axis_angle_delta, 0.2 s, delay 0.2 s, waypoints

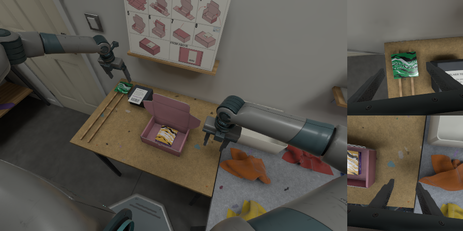R 506 -287 143, 0 0 -100, -6 -100 0, 60. L 774 356 105, 21 1 -98, 7 -100 0, 115. Base. Camera 163 -218 791, 54 19 -82, 34 -94 1

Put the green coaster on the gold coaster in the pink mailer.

right position: 0.0 -0.1 0.0; rotation: -0.02 -0.95 -0.31 0.9
left position: 0.5 0.1 -6.5
base: 0.0 0.0 0.0
